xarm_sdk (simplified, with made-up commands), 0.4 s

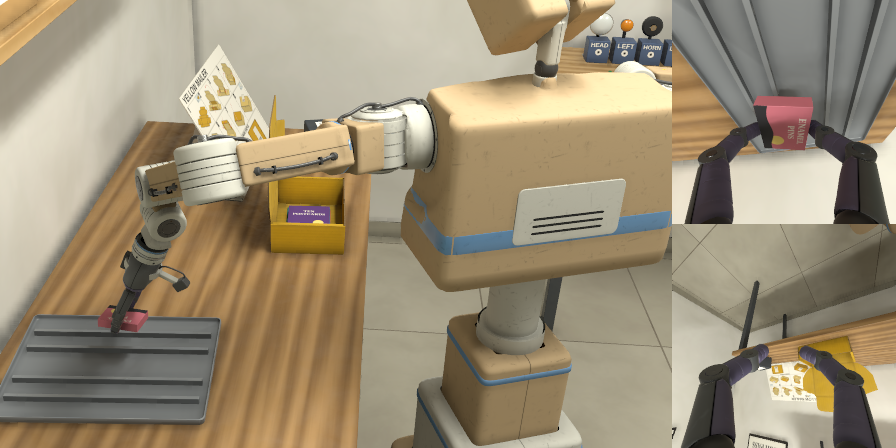R 379 -208 205, 50 40 -77, -63 78 0, 36, tips 0 -26 146, 0 26 147. L 167 702 99, 16 35 -92, -90 43 1, 50, tips 0 34 146, 0 -33 146. Base. Camera -1209 724 1048, 83 -26 -49, -28 -96 3
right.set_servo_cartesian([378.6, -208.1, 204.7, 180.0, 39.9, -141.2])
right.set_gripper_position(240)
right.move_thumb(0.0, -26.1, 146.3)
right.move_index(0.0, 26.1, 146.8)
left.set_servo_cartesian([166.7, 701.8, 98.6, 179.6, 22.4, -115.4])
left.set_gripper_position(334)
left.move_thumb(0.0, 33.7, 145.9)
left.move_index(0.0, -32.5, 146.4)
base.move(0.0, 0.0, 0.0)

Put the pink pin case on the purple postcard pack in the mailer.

right.set_servo_cartesian([378.0, -208.2, 205.0, 180.0, 40.0, -141.2])
right.set_gripper_position(243)
right.move_thumb(0.0, -26.3, 146.3)
right.move_index(0.0, 26.4, 146.9)
left.set_servo_cartesian([207.8, 577.8, 108.7, 180.2, 20.3, -131.2])
left.set_gripper_position(235)
left.move_thumb(0.0, 22.8, 143.7)
left.move_index(0.0, -15.5, 143.0)
base.move(-0.1, 0.2, 0.0)
